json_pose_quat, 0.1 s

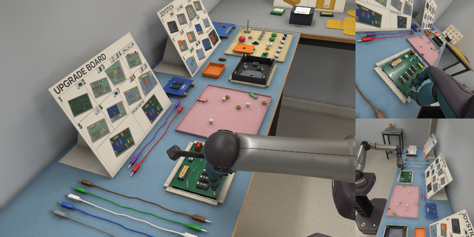R 444 258 55, 0 0 -100, 26 -97 0, 3, tips 15 37 124, 24 55 126, 7 56 125, -10 43 56, -22 42 51. Base. Camera 276 859 693, 33 -75 -57, -92 -39 -3
{"arm": {"position": [0.444, 0.258, 0.055], "rotation": [0.000, -0.991, -0.132, 0.002], "gripper": 0.003, "thumb": [0.015, 0.037, 0.124], "index": [0.024, 0.055, 0.126], "middle": [0.007, 0.056, 0.125], "ring": [-0.010, 0.043, 0.056], "little": [-0.022, 0.042, 0.051]}, "base": [0.000, 0.000, 0.000]}

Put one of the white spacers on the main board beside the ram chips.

{"arm": {"position": [0.444, 0.257, 0.053], "rotation": [0.000, -0.991, -0.132, 0.000], "gripper": 0.000, "thumb": [0.015, 0.045, 0.122], "index": [0.023, 0.050, 0.124], "middle": [0.006, 0.053, 0.124], "little": [-0.021, 0.042, 0.051]}}
